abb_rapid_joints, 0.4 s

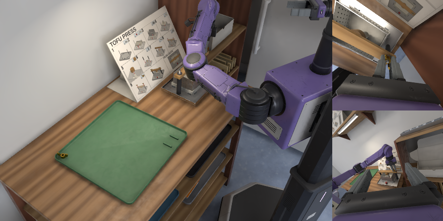R joints 146 112 63 142 115 44 -24, 403 -208 379, 60 80 -7, 78 -60 -17, 94. L joints 85 14 110 62 29 132 44, 604 75 148, -1 0 -100, 72 -69 -1, 16. Torso joints 700. Base. Camera -496 880 1055, 63 -34 -70, -47 -88 0
T_ROB_R: MoveAbsJ [146.0,111.7,62.7,141.6,114.8,43.7,-23.8], vmax, fine, tool0;
T_ROB_R: g_MoveTo 94.0;
T_ROB_L: MoveAbsJ [85.3,13.6,109.7,61.7,28.9,131.7,43.8], vmax, fine, tool0;
T_ROB_L: g_MoveTo 16.0;
Set_torso [700.0];
Set_base [0.0,0.0,0.0];

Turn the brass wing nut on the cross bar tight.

T_ROB_R: MoveAbsJ [146.0,111.6,62.7,141.5,114.9,43.7,-23.9], vmax, fine, tool0;
T_ROB_L: MoveAbsJ [85.2,13.8,109.8,61.9,29.1,131.1,42.9], vmax, fine, tool0;
T_ROB_L: g_MoveTo 50.1;
Set_base [0.1,0.0,0.0];
